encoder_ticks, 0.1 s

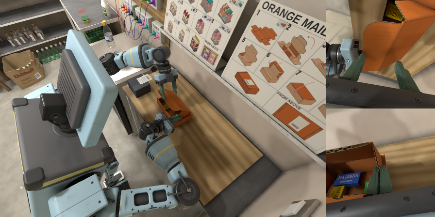R joints 107 31 -88 125 5 -94 87, 572 -92 975, 96 -1 -29, 0 -100 3, 2. L joints 127 17 -73 66 112 -90 145, 580 13 1065, -11 -50 -86, 99 -2 -12, 61. Torso joints 364. Base. Camera 262 -414 1713, 30 47 -83, 83 -55 -1
3269,2404,1044,3473,2105,973,3039,2,3488,2238,1220,2801,3323,1026,3700,61,364,0,0,2048

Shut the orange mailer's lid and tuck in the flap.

3270,2405,1045,3478,2105,975,3039,0,3463,2256,1213,2844,3301,1055,3705,57,364,0,0,2048
